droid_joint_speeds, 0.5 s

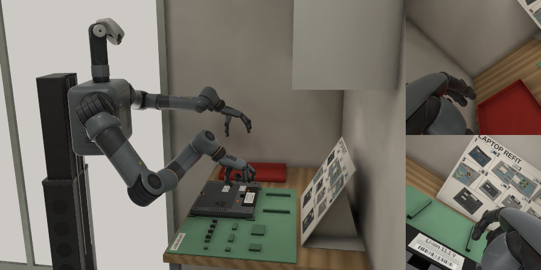R joints 31 26 -56 108 -4 -86 83, 558 -16 104, 16 9 -98, 96 -25 14, 36, tips 17 8 117, 27 78 111, 6 44 75, -13 40 66. L joints -1 77 -6 119 45 -52 39, 572 400 214, 18 6 -98, -98 1 -18, 85, tips 17 4 124, 28 -97 125, 6 -98 125, -17 -97 121. Torso joints 684. Base. Camera 453 -1560 666, -2 97 -23, 100 2 -3

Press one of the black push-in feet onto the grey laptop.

[-0.45, 0.47, 0.11, 0.55, -0.04, -0.11, 0.02, 0.84, 0.002, 0.022, -0.005, -0.002, -0.017, 0.001, 0.000, 0.000, 0.000, 0.000, 0.000, 0.000, 0.00, 0.00, 0.00, 0.00, 0.00, 0.00, 0.00, 0.12, 0.000, 0.000, 0.000, 0.000, 0.000, 0.000, 0.000, 0.000, 0.000, 0.000, 0.000, 0.000, 0.001, 0.000, 0.000, -0.002]
